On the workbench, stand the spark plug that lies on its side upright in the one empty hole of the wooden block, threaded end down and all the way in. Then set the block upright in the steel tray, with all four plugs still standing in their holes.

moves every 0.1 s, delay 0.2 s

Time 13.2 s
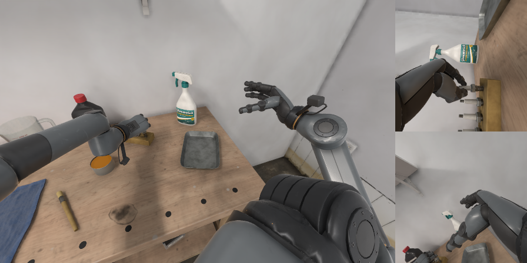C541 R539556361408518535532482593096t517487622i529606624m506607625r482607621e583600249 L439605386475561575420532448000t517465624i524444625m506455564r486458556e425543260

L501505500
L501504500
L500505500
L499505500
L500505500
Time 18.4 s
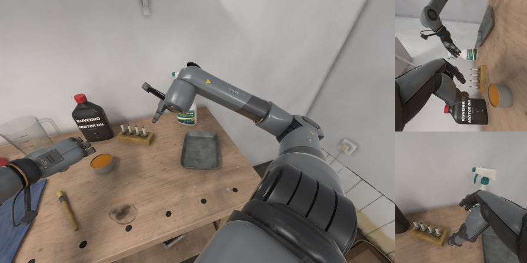C541 R457585384449585516522495597083t517497623i528597625m506597625r483597621e565569338 L411588331475562574420530447011t516473624i525435625m506456575r487460566e391521209

R451518512493499488500e435507516 L500500501500500501500
R457524508495499490500
R466531505496499492500
R481532502e480505500
R493528499e497500500
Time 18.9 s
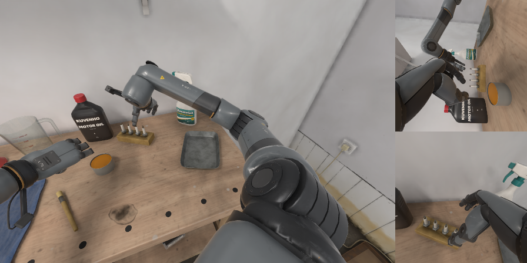C541 R438596389466594508521499598083t517497623i528597625m506597625r483597621e536572345 L411588331474562574420530447011t516473624i525435625m506456575r487460566e391521209

R499517498
R500506498500499500500
hold
R498500499
hold
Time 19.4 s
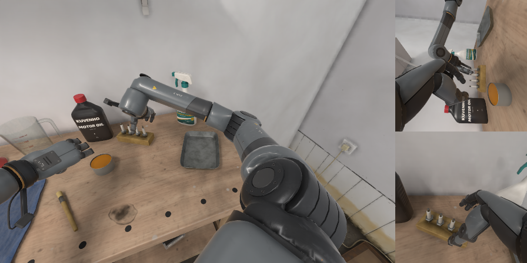C541 R436604388467594507520500598083t517497623i528597625m506597625r483597621e535572345 L411588331474562574420529448011t516473624i525435625m506456575r487460566e391521209

hold
R497508498t500502500r500498500
R494517496499499501500t500507501i500498500m500498500
R491524497t500501500i500499500
R489526500i500498500m500499500
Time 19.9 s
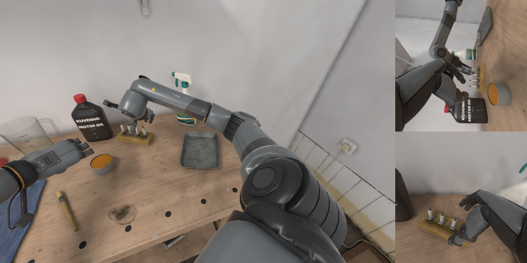C541 R434609387466594506519501598079t517501624i528596625m506596625r483596621e534573345 L411588331474562574420530447011t516473624i525435625m506456575r487460566e391521209

R490524501e491500500
R493518501e494497501
R497513501
R500511500
R500506500
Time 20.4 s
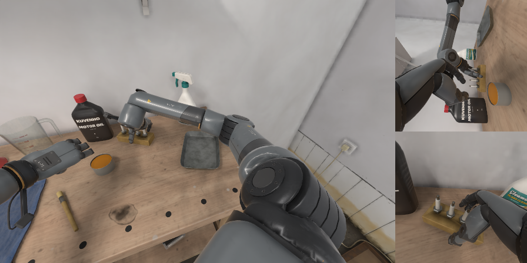C541 R430620388466594506519501598080t517499623i528595625m506595625r483595621e531575344 L411588331474562574420530447011t516473624i525435625m506456575r487460566e391521209

hold
hold
Rt500504500i500499500m500497500r500497500
R501499499t500509500i499493500m500492500r501492500
Rt500513500i499490500m500488500r501488500
Rt500512500i499490500m500488500r501488500
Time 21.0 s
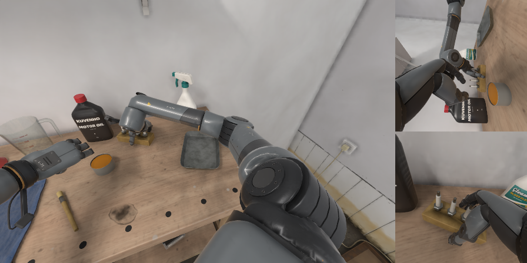C541 R430620388466594506519501598069t517504624i528590625m506590625r484590621e531575344 L411588331474562574420530447011t516473624i525435625m506456575r487460566e391521209

Rt500511500i499490500m500489500r501489500
Rt500499500i500499500m500500499r500500499
Rt501514499i500496499m500498499r500499500
Rt502529496i499490499m500495499r500497500
Rt503538492i499483498m500490499r500495500
Ri499482498
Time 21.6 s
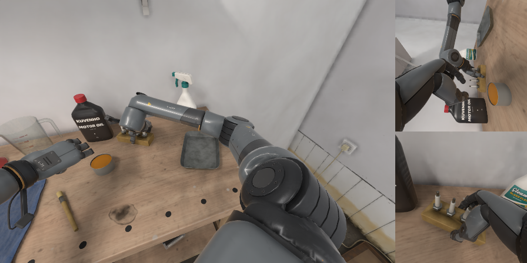C541 R430620388466594506519501598055t517512624i527583625m506583624r484583621e531575344 L411588331474562574420530447011t516473624i525435625m506456575r487460566e391521209

Rt502537490i498479497m500486498
hold
hold
R500489500
R501478500501501500500
R504467498501503500500
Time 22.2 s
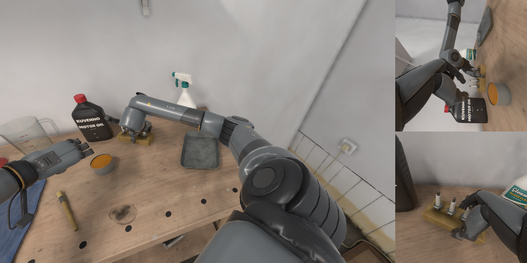C541 R430620387466594506519501598054t516513624i527583625m506583625r484583621e531575344 L411588331474562574420530447011t516473624i525435625m506456575r487460566e391521209

R512464495500506500500
R522472492500511501500t504536491i499480497
R530487489500516500500e515488503
R534497488500518500500e515487503
R534498489500519500500t504535491i499481497m500487497e515484503
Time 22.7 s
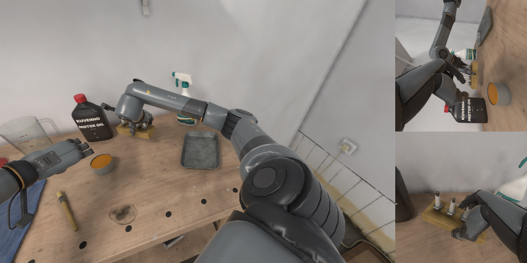C541 R437607386467594511532500595054t516513624i527583625m506583625r484584621e535569346 L411588331474562574420530448011t516473624i525435625m506456575r487460566e391521209

R534499489500519500500e514481503 L500500499
R534498488500519500500e513478503
R534498488500519500500t503534492m500488498e512476503
R534498489500519500500e510479501
R535499489499519500500e512480500
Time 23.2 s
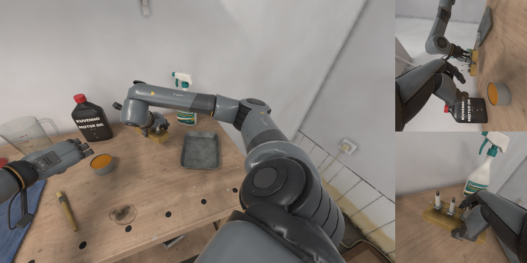C541 R457606379474594522565500576054t517513624i527583625m506583625r484583621e542558347 L411588331474562574420530447011t516473624i525435625m506456575r487460566e391521209

R535499489499519500500i499482498e510483499
R535499489500519500500e512483499
R533498489500519500500e511483499
R534498488500519500500e510484498
R534498489500519500500e513484496
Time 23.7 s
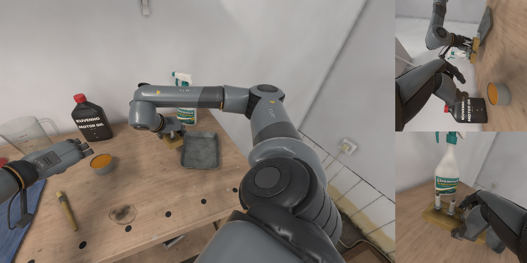C541 R474606375482594529585500553054t517513624i527583625m506583625r484583621e549549347 L411588331474562574420529447011t516473624i525435625m506456575r487460566e391520209

R534499489500519500500e512487496
R534498489500519500500e514490495
R534498489500519500500t503535491i499481497e516491494
R533499490499518500500
R530502490499516499500
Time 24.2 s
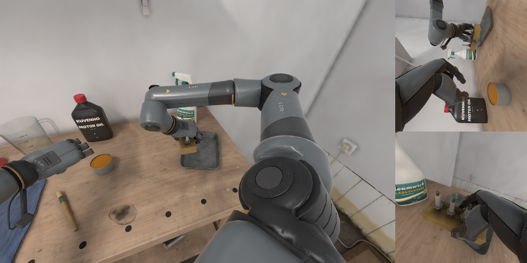C541 R492606369492594534598501521054t517513624i527583625m506583625r484583621e556543344 L411588331474562574420529447011t516473624i525435625m506456575r487460566e391521209

R524505492500514499500
R514512495500508500500
R505517498500503500500
R501512499
hold
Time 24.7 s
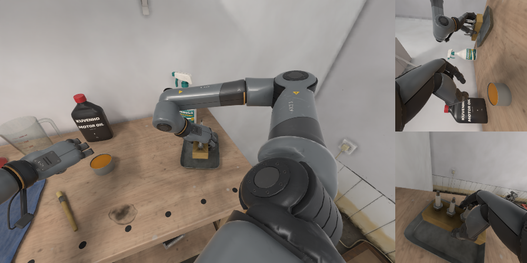C541 R504610366500594534600500498054t517513624i527583625m506583625r484583621e560542342 L411588331474562574420529447011t516473624i525435625m506456575r487460566e391521209

hold
R500498499
Rt504534492
hold
R500500499
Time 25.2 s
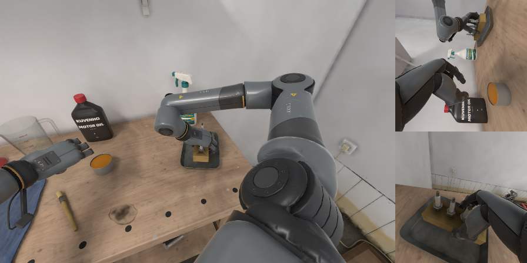C541 R504613366501594534600500497054t517513624i527583625m506583625r484583621e560543343 L411588331474562574420529447011t516473624i525435625m506456575r487460566e391521209

R500501499
R500503500
R499503500
R499504500
R500503500
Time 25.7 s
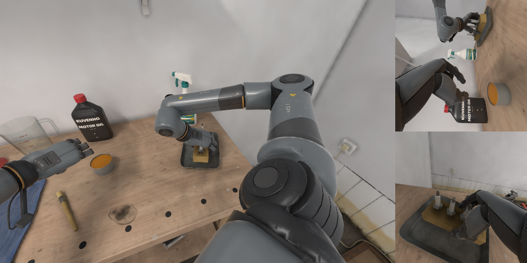C541 R504614366501594534600500497054t517513624i527583625m506583625r484583621e560544343 L411588331474562574420529447011t516473624i525435625m506456575r487460566e391521209

R500503500
R500503499
R500503499
R500503499
R500504500
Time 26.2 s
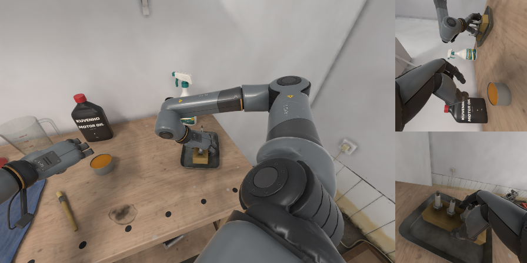C541 R504617366501594534600500497054t517513624i527583625m506583625r484583621e559545343 L411588331474562574420529447011t516473624i525435625m506456575r487460566e391521209

R500504500
R500503499
R500503499
R500504499
R500498499
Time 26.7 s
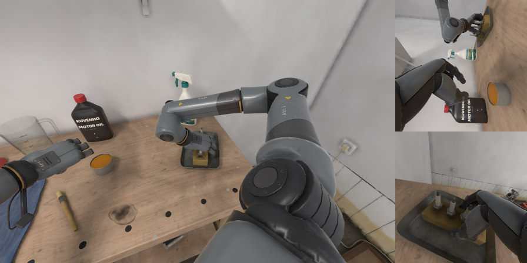C541 R504620366501594534600500497054t517513624i527583625m506583625r484583621e559546343 L411588331474562574420529447011t516473624i525435625m506456575r487460566e391521209

hold
hold
hold
hold
hold
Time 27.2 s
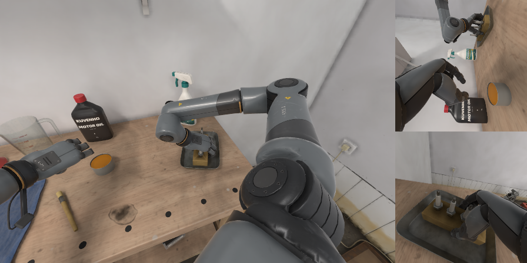C541 R504620366501594534600500497054t517512624i527583625m506583625r484583621e559546343 L411588331474562574420529447011t516473624i525435625m506456575r487460566e391521209

R500500499t501523496i499488499m500492499r500497500
Rt500505500i500497500m500498500r500499500
Rt500499500i500501500m500501500r500501500
Rt500499500i500502500m500502500r500502500
Rt500499500i500502500m500502500r500503500
Rt500499500i500502500m500503500r500503500
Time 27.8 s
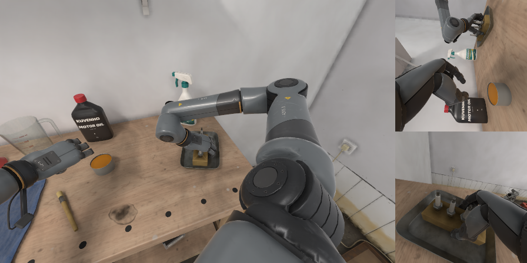C541 R504620366501594534600500497058t517510624i527584625m506584625r484584621e559546344 L411588331474562574420530447011t516473624i525435625m506456575r487460566e391521209

Rt500492499i501506500m500506500r499506500
Rt500488499i501511500m500511500r499511500
Rt500491500i501509500r499509500
Ri500503500m500504500r500504500
R501496500i500499500m500499500r500499500
R501486500500499502500t500501500
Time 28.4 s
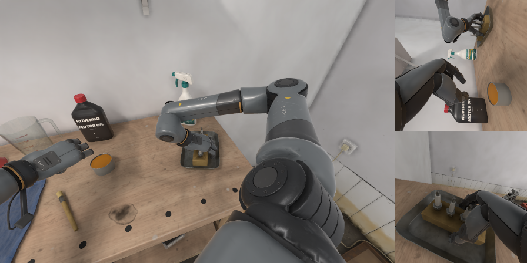C541 R504620366501594534600500497080t517499623i528595625m506596625r483596621e559546344 L411588331474562574420530447011t516473624i525435625m506456575r487460566e391521209

R500474499500498505500
R501463495501498507500
R502457491501497509500
R502455488500496511500
R501458488500496510500
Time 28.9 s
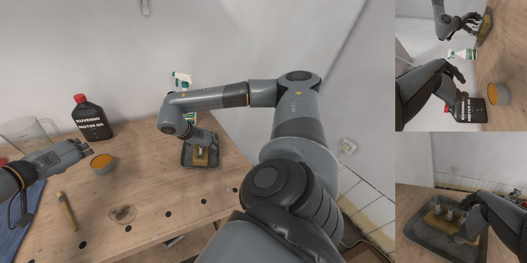C541 R504607365492593535600508500078t517500624i528594625m506594625r483594621e566536339 L411588331474562574420530448011t516473624i525435625m506456575r487460566e391521209

R501466490500497508500
R500476493500498506500
R500488497
R500497499
hold
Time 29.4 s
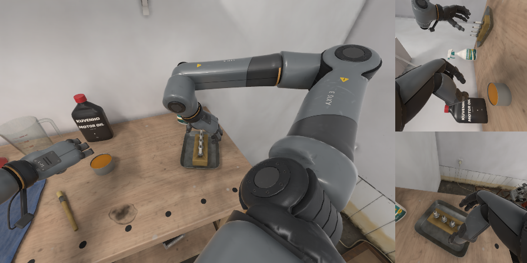C541 R504589360476591534597523505078t517500624i528594625m506594625r483594621e574524330 L411588331474562574420530448011t516473624i525435625m506456575r487460566e391521209

hold
hold
hold
hold
hold
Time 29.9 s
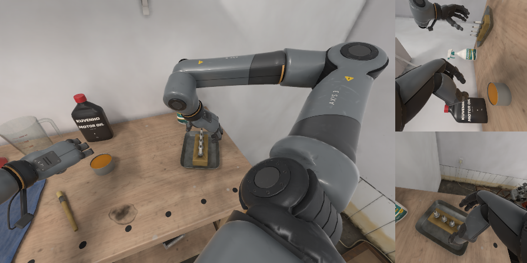C541 R504589360476591534597523505078t517500624i528594625m506594625r483594621e574524330 L411588331474562574420530447011t516473624i525435625m506456575r487460566e391521209

hold
R500500500
hold
hold
hold
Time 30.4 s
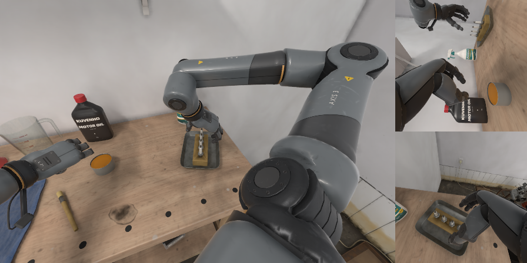C541 R504589360476591534597523505078t517500624i528594625m506594625r483594621e574524330 L411588331474562574420530447011t516473624i525435625m506456575r487460566e391521209

done
